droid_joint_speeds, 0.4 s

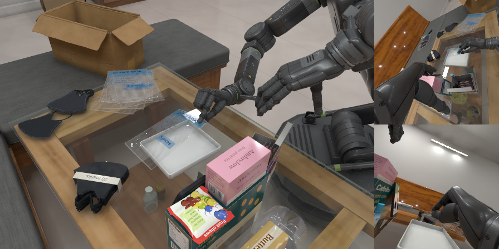R joints 78 -10 -92 68 -75 -35 140, 553 339 103, 41 81 -41, 41 23 88, 0, tips 13 38 125, 17 49 125, 6 45 63, -10 43 56, -22 42 51. L joints -22 61 95 128 94 -98 9, 352 479 279, 0 0 -100, -100 0 0, 96, tips 15 12 123, 21 -106 124, 4 -106 125, -13 -107 122, -28 -104 102. Torso joints 24. Camera 476 1017 664, 13 -75 -65, -99 -17 0

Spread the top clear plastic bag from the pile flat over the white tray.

[-0.16, -0.02, -0.02, 0.01, 0.10, 0.01, -0.16, 1.00, 0.000, 0.000, 0.000, 0.000, 0.000, 0.000, 0.000, 0.000, 0.000, 0.000, 0.000, 0.000, 0.000, 0.000, 0.000, 0.00, 0.00, 0.00, 0.00, 0.00, 0.00, 0.00, 0.00, 0.000, 0.000, 0.000, 0.000, 0.000, 0.000, 0.000, 0.000, 0.000, 0.000, 0.000, 0.000, 0.000, 0.000, 0.000, 0.000]
